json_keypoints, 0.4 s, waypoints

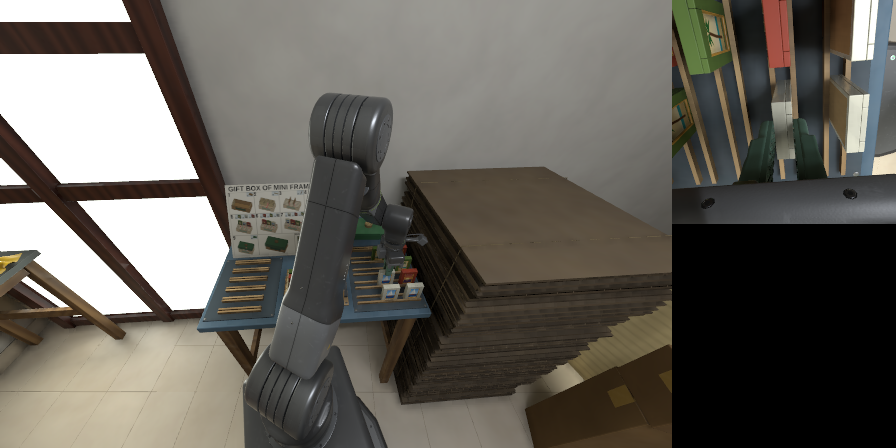R 323 -372 910, 0 0 -100, -96 27 0, 15. Base. Camera -89 -32 1530, 73 -26 -63, -34 -94 0
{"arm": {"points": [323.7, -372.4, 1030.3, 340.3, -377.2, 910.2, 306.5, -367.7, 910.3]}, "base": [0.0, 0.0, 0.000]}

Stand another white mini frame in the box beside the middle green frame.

{"arm": {"points": [326.3, -363.5, 1100.3, 340.5, -366.9, 980.3, 313.2, -359.3, 980.2]}}
